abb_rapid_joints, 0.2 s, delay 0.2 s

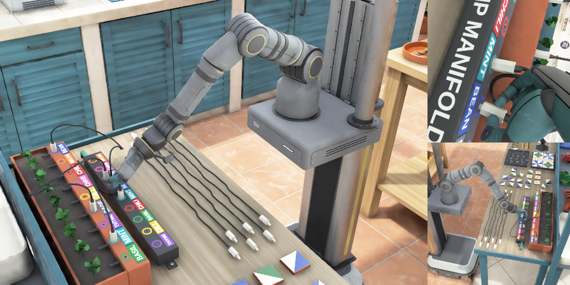R joints -12 52 -18 95 -18 -28 -36, 660 -33 53, 58 -51 -64, 68 74 2, 3, tips 14 26 91, 15 46 93, 6 38 53. Torso joints 575. Base. Camera 954 982 841, -44 -72 -54, -85 52 0
MoveAbsJ [-11.6,52.3,-17.7,94.8,-17.8,-28.1,-35.6], vmax, fine, tool0;
g_MoveTo 3.5;
Set_thumb [13.9,25.9,91.0];
Set_index [15.4,45.9,92.6];
Set_middle [5.6,38.0,52.6];
Set_torso [574.7];
Set_base [0.0,0.0,0.0];

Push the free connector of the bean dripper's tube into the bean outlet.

MoveAbsJ [-12.7,50.9,-18.4,95.6,-17.3,-26.8,-36.5], vmax, fine, tool0;
g_MoveTo 10.1;
Set_thumb [13.9,23.9,90.0];
Set_index [14.2,57.1,91.6];
Set_middle [5.6,36.3,59.3];
